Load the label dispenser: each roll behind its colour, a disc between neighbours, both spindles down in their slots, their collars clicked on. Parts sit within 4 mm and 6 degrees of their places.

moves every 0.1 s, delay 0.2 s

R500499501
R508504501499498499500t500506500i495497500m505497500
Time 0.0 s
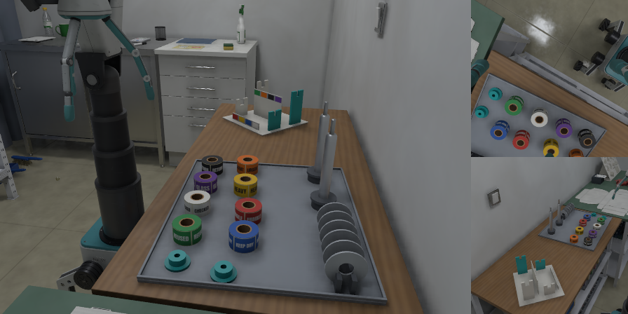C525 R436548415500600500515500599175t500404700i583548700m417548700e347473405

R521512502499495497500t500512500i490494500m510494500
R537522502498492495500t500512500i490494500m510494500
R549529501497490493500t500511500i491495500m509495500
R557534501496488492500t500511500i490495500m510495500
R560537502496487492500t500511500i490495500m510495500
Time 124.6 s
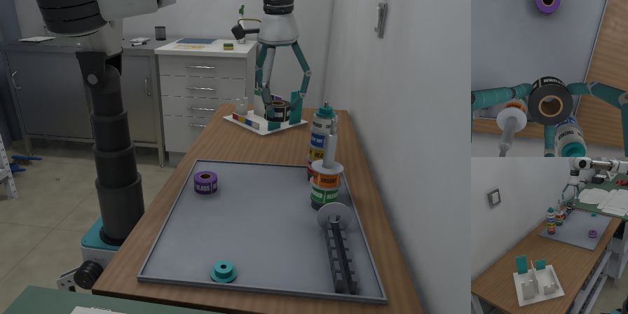C525 R526559444506599511547488587052t500468699i527516699m470517699e435503405

R554482466499516499500
R547490470499510499500
R537497476
R522499485
hold
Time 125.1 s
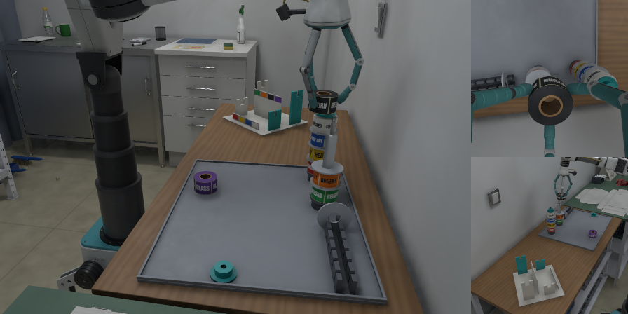C525 R547551431508599509568488572052t500468699i527516699m470517699e450498414

R503499498
hold
hold
hold
R498510502
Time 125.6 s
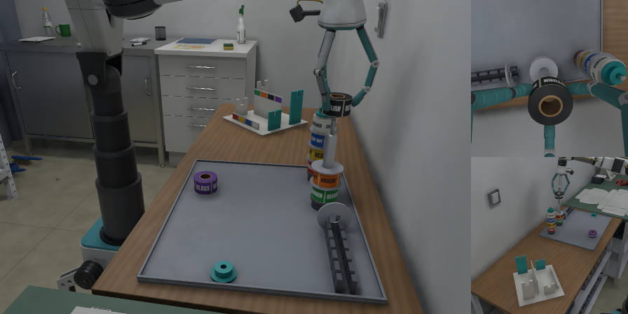C525 R552551428508599509569488572052t500468699i527516699m470517699e455497418

R498522501499500499500
R498530501
R499530501
R499524502
R499520502
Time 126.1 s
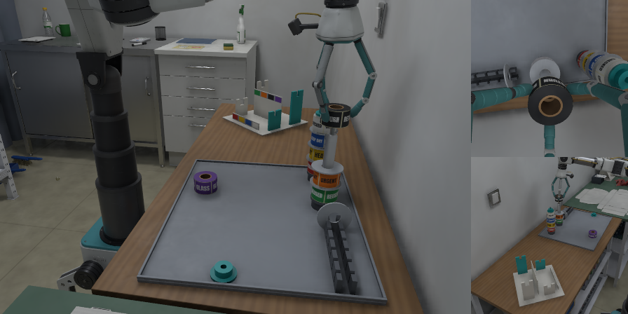C525 R552558428509599508568488572052t500468699i527516699m470517699e454500418

R499522502
R499528501e500511502
R499537501e498513502
R499542501
R498538501
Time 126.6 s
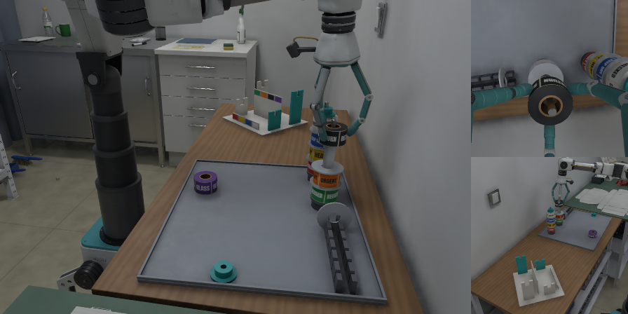C525 R552569428509599508568488572052t500468699i528516699m471517699e453505418

R499529501t500509498i489492497m512492497
R499516501t500503499i496497499m504497499
R499507501500500500500t500499500i501500500m499500500
Rt500499500i501501500m499501500
Rt500498500i501501500m498501500
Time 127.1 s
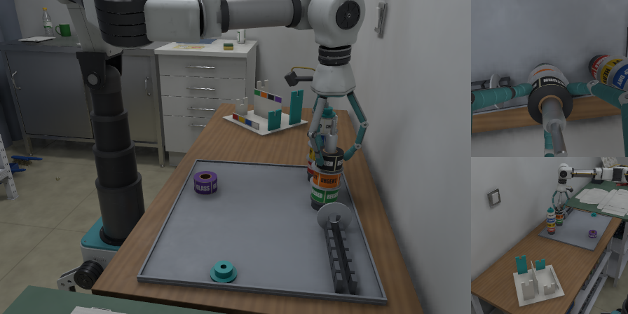C525 R552582428509599508568488572054t500467699i528516699m470517699e452510419

Rt500498500i501501500m498501500
Rt500494500i505503500m495502500
Rt500494500i506503500m496502500
hold
hold
Rt500499501
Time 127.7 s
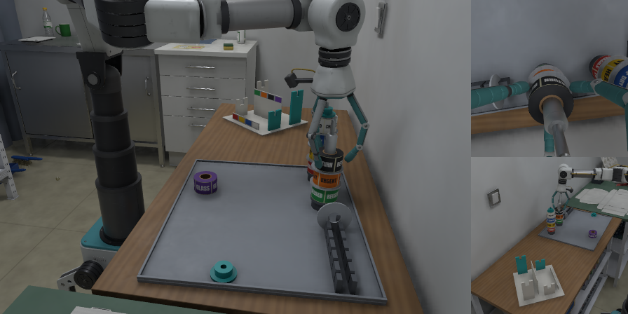C525 R552582428509599508568488572066t500461699i534520699m465520699e452510419

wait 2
R497483500
R494467496
R485452487
R475450477499499499500t500503500i498499500m502499500
R469464469496493494500t500509500i493496500m507496500
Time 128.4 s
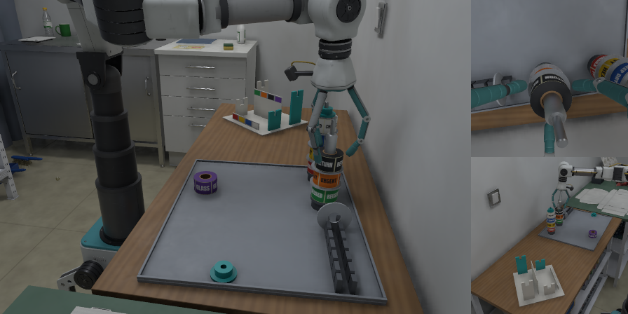C525 R551577427509599508568488572069t500459700i536521699m465520699e452509418

R469483466492486489500t500512500i490494500m510494500
R474507471488480484500t500513500i490494500m510494500e443502468
R481523477486477481500t500513500i490494500m510494500e442506472
R487534483485476480500t500512500i490494500m510494500
R490538485485475479500t500506500i491495500m504498500
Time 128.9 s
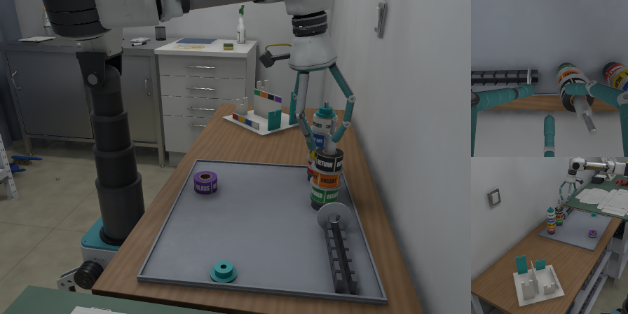C525 R541568414521598501555487582043t500473700i525514699m475514699e437505407

R492541486484475479500t500503500i496498500m504498500
R494543486485476479500t500503499m502499499
R498541489488479483500t500507498i495497498m508495498
R502536491491484487500t500501500i500500501m501500500
R504524495t500503499i495497499m504498499
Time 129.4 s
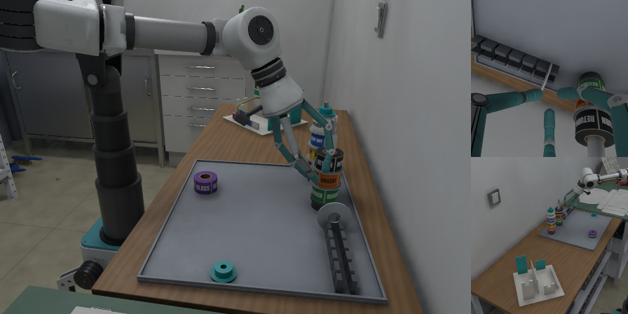C525 R540584407549587493522496597023t500484699i516509699m484509699e416509399

R502513498497496496500t500496501i501501501m498501501
hold
hold
hold
hold
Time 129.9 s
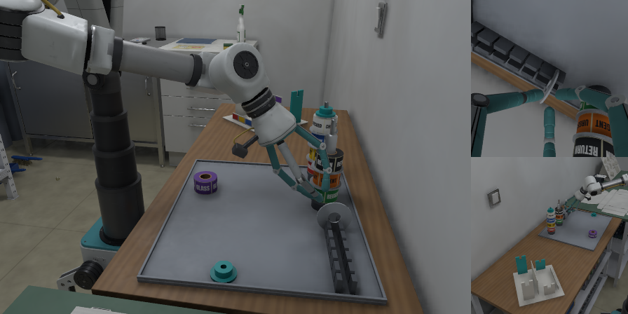C525 R542592405557582494511500599020t500484699i514508699m486508699e411512399

R505507501
R511515500t500503500i498499500m502499500
R514520500t500505500i496498500m504498500
R514518500t500505500
R508511500t500505500i496497500m504498500
Rt500505500i496497500m504498500
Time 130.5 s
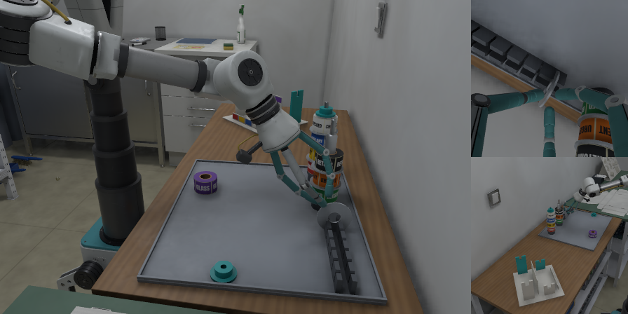C525 R545596404557582494511500599016t500486699i513508699m487507699e414514400

Rt500505500
Rt500501500i496498500m504498500
Ri501500500m504497500
Rt500499500i501500500m504497500
Rt500505498i496497498m503498498
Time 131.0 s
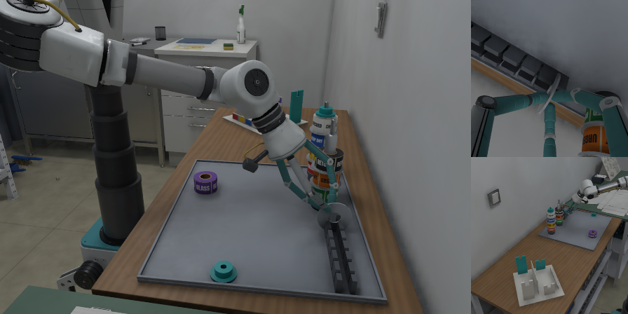C525 R547599404557582494511500599006t500492700i508505700m492505699e417516401

Rt500513495i485491494m512492494
R499491502t500520492i477486489m520487489
R499475502t500521491i476485488m523485487
R499460504494499499500i477485488
R498451507484497498500
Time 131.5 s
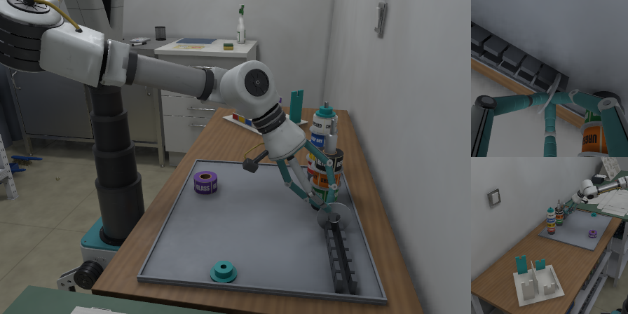C525 R547599404557582494511500599000t500493699i504504699m496504699e417516401

R497453511474494497500m522486488
R497461514468492496500
R497469515466492496500e502502501
R497475515465492495500
R497478514465492495500
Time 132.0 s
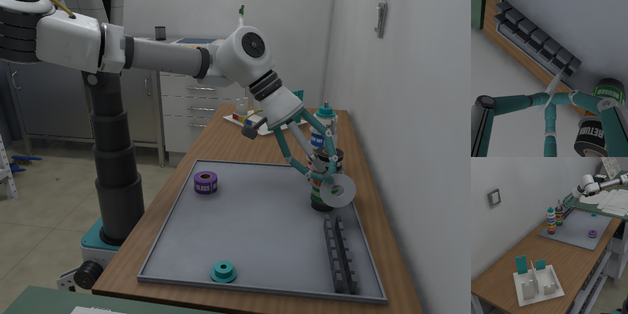C525 R547582406560577479506522597000t500494698i504504698m496504698e415513400

R497479514464491495500
R496480514464491495500
R496480514464492495500
R496481516465492495500
R497481517465492495500
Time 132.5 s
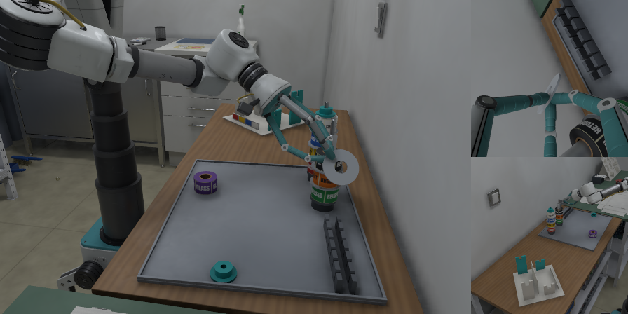C525 R546572409568556453498566576000t500494698i504504698m496504698e417516401

R496482518464491495500
R496483522464491495500
R496484529465492495500e510511508
R497486540466492495500
R498490546472493496500
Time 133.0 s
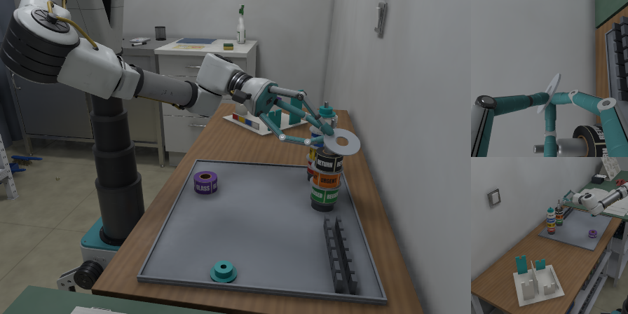C525 R545563414578525442496594535000t500494698i504504698m496504698e420522404

R499495546481496497500
R499498537
R499498523496499499500
hold
hold
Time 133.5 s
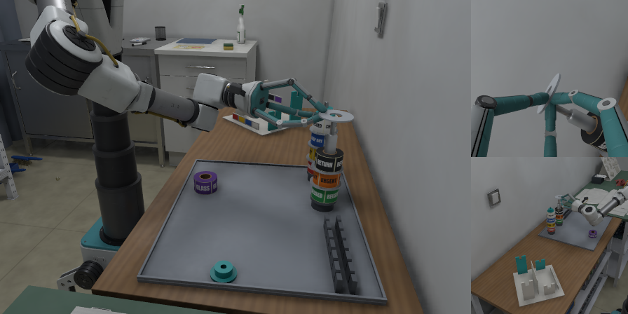C525 R545558430583501444500600501000t500494698i504504698m496504698e427528410

hold
hold
R499510501500500499500
R499521500500500498500t500519492i476485487m522485488
R499529501
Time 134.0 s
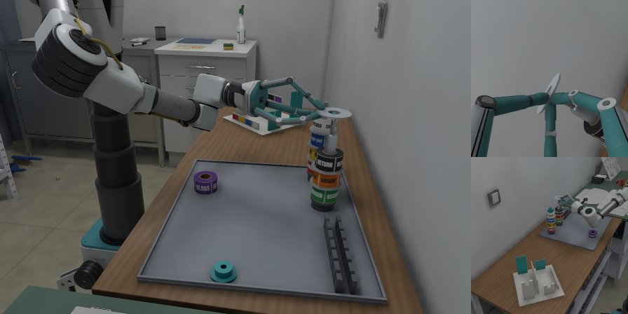C525 R545558433583500445500600500000t500494698i504504698m496504698e428529411

R499529501e503510507
R499524501
R499519501
R499514501502500504500
R499512501505500507500
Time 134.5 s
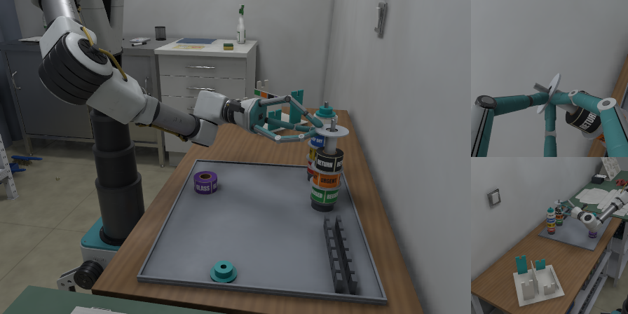C525 R545568433583498445502600500000t500494698i504504698m496504698e428533413

R499512501505500508500
R499514501505500506500t500514495i482488491m517489492
R499511501503500504500t500505499i494496498m506496498
Rt500499500i501500500m499500500
Rt500499500i501500500m499500500
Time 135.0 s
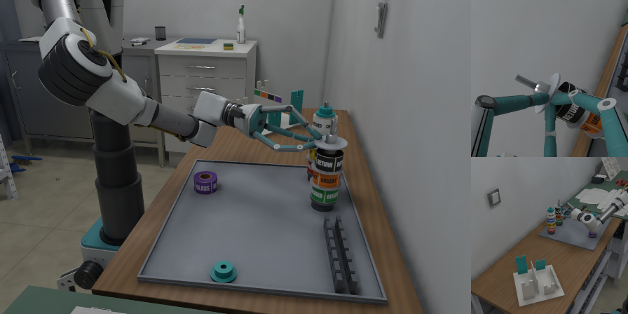C525 R545576433583508445494600505000t500494698i504504699m496504698e428534413

Rt500499499i502501499m499501499
Rt500499499m498501499
Ri502501500
Rt500499500
hold
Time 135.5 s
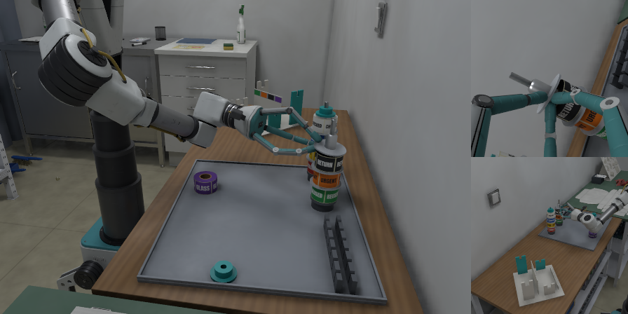C525 R545577433583509445493600506005t500490698i506505698m493505698e428534413

hold
Rt500501500
R496499503
R491498507
R485493512501501501500t500494501i507504501m494503501
R480485515504502504500t500487501i512506501m488506502
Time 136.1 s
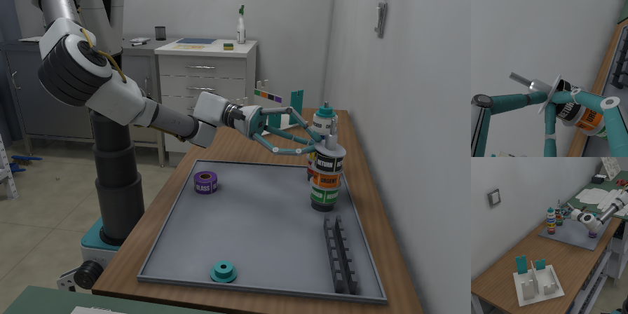C525 R545577433583509445493600506006t500490698i507506699m492506698e428534413

R475478516510504508500t500482501i516508501m484508502
R469474516516505514500t500481500i517509500m483509500
R464478516521507518500t500482500i517509500m483509500e490480485
R461486513523507520500t500487500i512507500m488507500
R460497511524508521500m493504500
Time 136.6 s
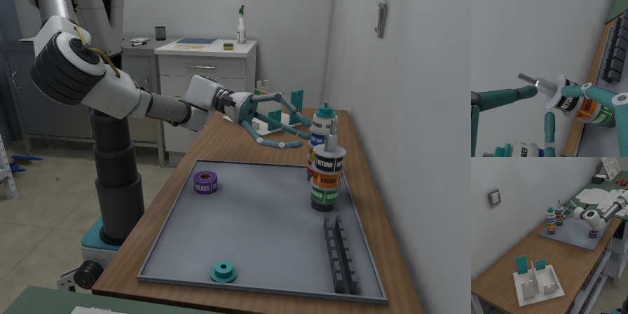C525 R537573437580521444486598515043t500471699i524514700m476514700e425532411

R461505508524508522500
R461509506525508522500i501500500
R462511505525508522500
R462512505525508522500
R462512505525508523500
